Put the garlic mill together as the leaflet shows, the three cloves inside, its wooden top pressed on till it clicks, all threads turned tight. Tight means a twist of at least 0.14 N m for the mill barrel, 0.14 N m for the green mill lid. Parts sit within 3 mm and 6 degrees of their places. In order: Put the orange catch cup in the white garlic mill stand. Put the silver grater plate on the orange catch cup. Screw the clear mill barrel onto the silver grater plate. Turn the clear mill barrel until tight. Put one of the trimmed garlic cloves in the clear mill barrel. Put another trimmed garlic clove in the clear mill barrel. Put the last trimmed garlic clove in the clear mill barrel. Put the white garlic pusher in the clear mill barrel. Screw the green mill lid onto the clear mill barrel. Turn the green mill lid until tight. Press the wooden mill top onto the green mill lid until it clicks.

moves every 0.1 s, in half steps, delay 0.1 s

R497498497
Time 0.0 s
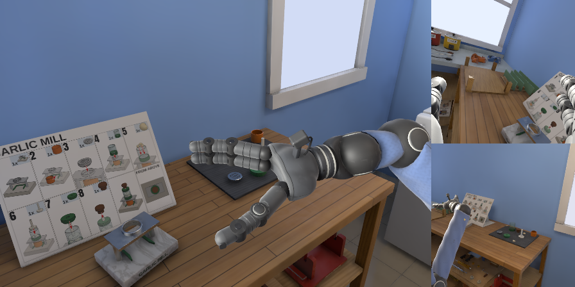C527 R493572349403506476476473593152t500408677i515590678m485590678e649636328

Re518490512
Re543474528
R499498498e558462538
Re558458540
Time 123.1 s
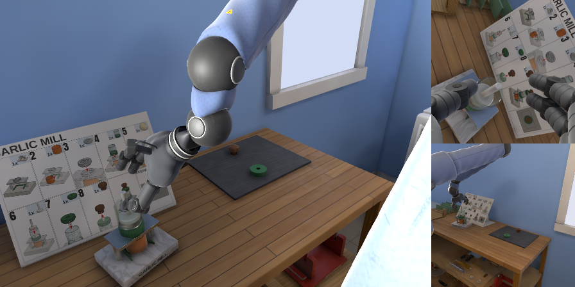C527 R450590386430564531494451587074t500451677i515547678m485547678e560468433

R581494569491518498500e584484533
R590504581491522498500
R595514582493522498500
R592520581496522499500
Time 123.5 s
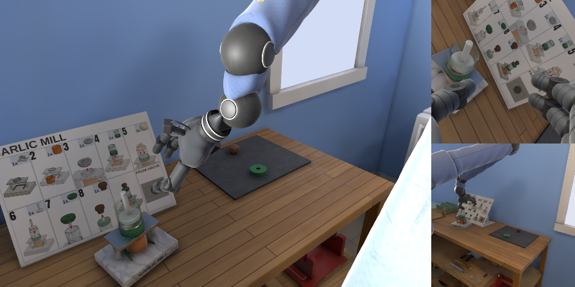C527 R467591401435566537505456590075t500451677i515548678m485548678e579466440

R590526579496524499500e585514531
R587530578496524499500
R587534576498524499500
R587536576498524499500e581532526
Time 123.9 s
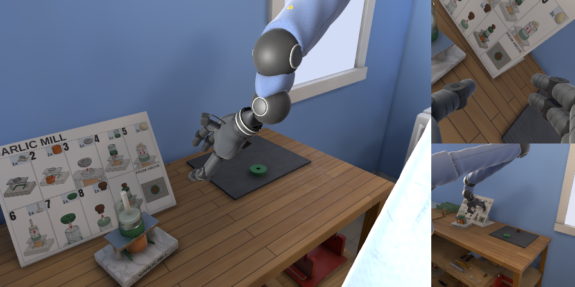C527 R489599421442568546522459588075t500451677i515548678m485548678e597471447

R585540577498524501500e583534523
R585542577500522500500e589538522
R584546573500522500500e588544520
R581548571500524500500e583546517
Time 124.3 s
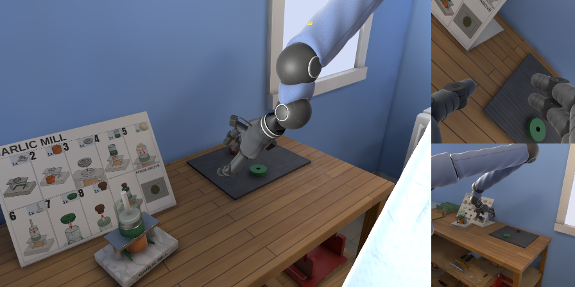C527 R505607435449568553535461585075t500451677i515548678m485548678e615478451

R581552571502522499500e585552514
R579554570502522501500e588556511
R572552561502520501500e605586511
R562546554502518501500e622620508
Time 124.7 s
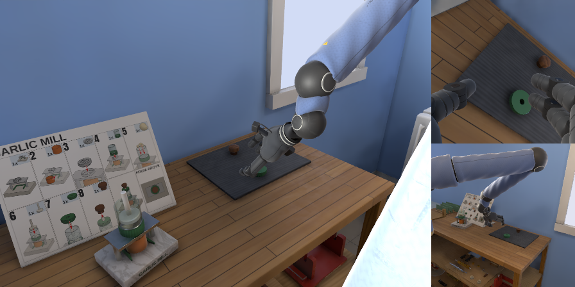C527 R522618451457567560548460578075t500451677i515548678m485548678e633491453

R548538541502514501500e602602502
R534526528502510501500e563556495
R514512513
R502502499
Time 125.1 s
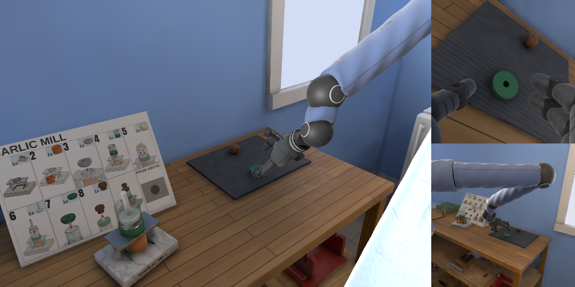C527 R531625458461566564554460574075t500451677i515548678m485548678e647505453

hold
R499496496
hold
R498498501493500496500
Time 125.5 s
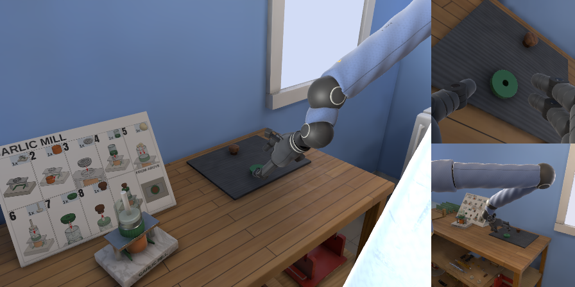C527 R531625458461566564554460574075t500451677i515548678m485548678e648505453

R495496505485500492500
R491496513475500484500
R489498520465500476500
R489500528455500471500e484480500
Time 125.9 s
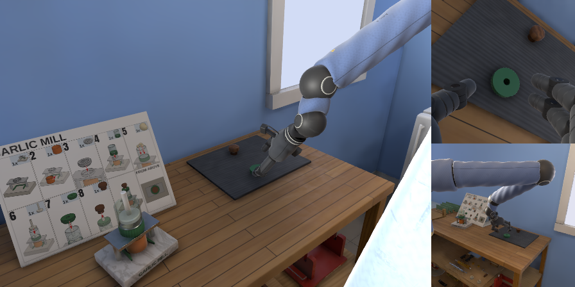C527 R530626461468580552550468580075t500451677i515548678m485548678e644498453

R490504532450500468500e480500503
R492508533447502467500
R490510532447502465500
R488514526453500471500
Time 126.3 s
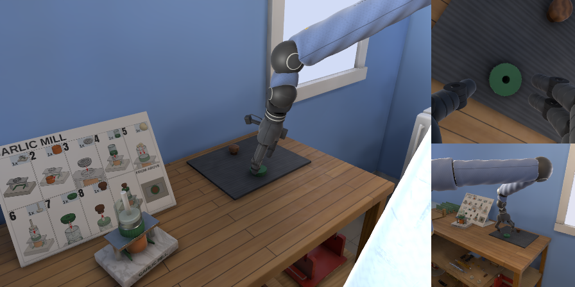C527 R528629467491599514545491589075t500450677i515548678m485548678e635497454

R491520519463500477500
R496530509479500485500
R497534503492500494500
R499530498
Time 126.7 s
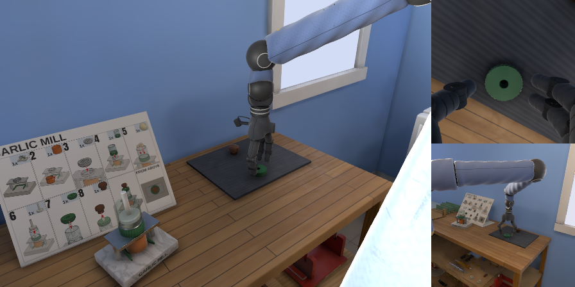C527 R528636469500600500545500589075t500450677i515548678m485548678e625501455

R499520498
R499508498
hold
R499498496499500498500
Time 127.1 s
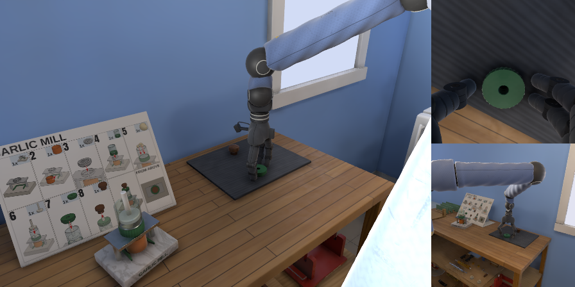C527 R527638469499600500545500589075t500450677i515548678m485548678e624503456

hold
hold
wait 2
R500496500
hold
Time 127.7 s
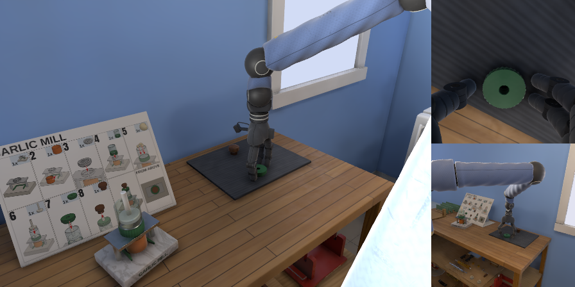C527 R528638469500600500545500590075t500450677i515548678m485548678e623503456

hold
hold
R497496497t500501500i500499500m500499500
Rt500505500i500496500m500496500
Ri500495500m500495500
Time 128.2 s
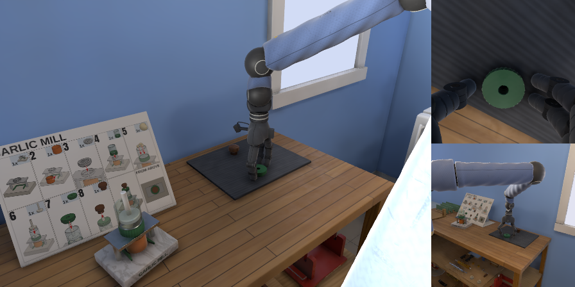C527 R527638469500600500545500589071t500453677i515546678m485546678e623502456

Rt500505500i500495500m500495500
Rt500505500i500495500m500495500
Rt500505500i500495500m500495500
Rt500505500i500495500m500495500
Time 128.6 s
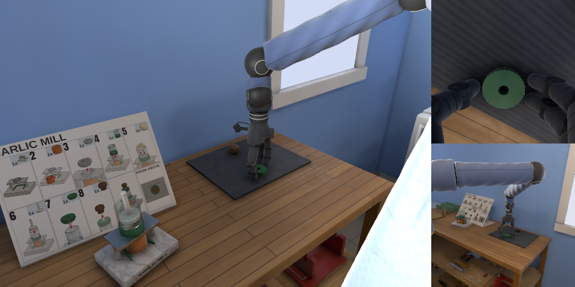C527 R527638469500600500545500589060t500459677i515541678m485541678e623502456

Rt500505500i500495500m500495500
Rt500505500i500495500m500495500
Rt500505500i500495500m500495500
Rt500501500i500501500m500495500
Rt500503499i500498500m500498500
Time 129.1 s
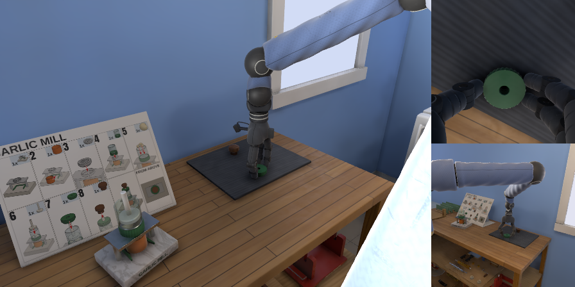C527 R527638469500600500545500589052t500462677i515537678m485536678e623502456

Rt500508498i500495499m500495499
Rt500513497i500491498m500492498
Rt500513497i500490498m500491498
Rt500513497i500490498m500490498
